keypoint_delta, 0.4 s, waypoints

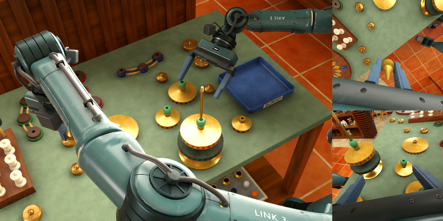R 53 781 737, -52 50 -69, -80 0 60, 110. L -209 596 439, 1 100 0, 92 -1 -39, 27. Base. Camera 891, -4 77 64, 100 5 0

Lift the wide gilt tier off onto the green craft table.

R500472407546498499520498456 L500500500475500511525499490 B500500500
